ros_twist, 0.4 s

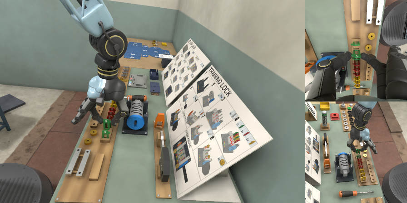R 624 -58 79, -3 0 -100, -96 27 3, 24, tips 0 -25 175, 30 104 173, 0 22 178, -30 108 170. Camera 637 -550 487, 24 80 -54, 97 -21 12

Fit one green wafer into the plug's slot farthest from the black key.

twist: {linear: {x: 0.005, y: 0.005, z: 0.083}, angular: {x: -0.12, y: 0.08, z: -1.42}}
gripper: {position: 0.009}
thumb: {thumb_x: 0.000, thumb_y: 0.000, thumb_z: 0.000}
index: {index_x: 0.000, index_y: 0.000, index_z: 0.000}
middle: {middle_x: 0.000, middle_y: 0.000, middle_z: 0.000}
ring: {ring_x: 0.000, ring_y: -0.013, ring_z: 0.008}
